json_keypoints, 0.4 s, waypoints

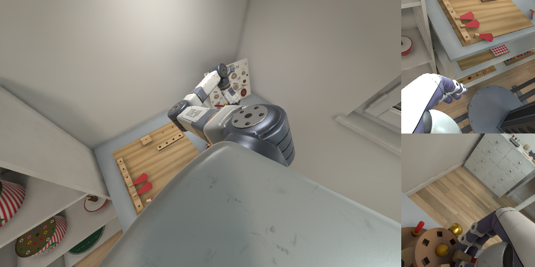R 237 -655 987, -4 -4 -100, -98 17 3, 8, tips 15 34 125, 24 56 125, 6 58 125, -10 42 56, -22 42 51. L 152 333 1036, -57 -37 -74, -79 49 37, 96, tips 15 12 123, 21 -106 124, 4 -106 125, -13 -107 122, -28 -104 102. Base. Head -58 55. Camera 88 -61 1551, 30 -49 -82, -85 -53 0
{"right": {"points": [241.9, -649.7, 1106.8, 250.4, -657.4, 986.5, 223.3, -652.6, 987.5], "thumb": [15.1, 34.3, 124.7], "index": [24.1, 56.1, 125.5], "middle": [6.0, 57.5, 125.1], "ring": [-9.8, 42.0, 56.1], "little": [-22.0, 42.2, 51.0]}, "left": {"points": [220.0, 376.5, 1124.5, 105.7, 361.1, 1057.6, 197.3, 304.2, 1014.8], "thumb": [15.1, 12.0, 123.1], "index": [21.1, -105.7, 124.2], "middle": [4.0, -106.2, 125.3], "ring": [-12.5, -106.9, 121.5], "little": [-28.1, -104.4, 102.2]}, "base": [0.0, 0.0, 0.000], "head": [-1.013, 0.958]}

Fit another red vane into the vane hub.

{"right": {"points": [240.6, -645.7, 1100.7, 245.6, -655.1, 980.7, 225.9, -651.5, 981.3], "thumb": [16.3, 46.6, 121.3], "index": [22.6, 49.4, 123.0], "middle": [5.7, 52.7, 123.1], "ring": [-9.9, 42.1, 56.0], "little": [-20.9, 40.6, 52.2]}, "left": {"points": [220.0, 376.7, 1124.2, 105.8, 361.3, 1057.2, 197.3, 304.4, 1014.5]}, "base": [0.2, 0.6, 0.000], "head": [-1.011, 0.958]}
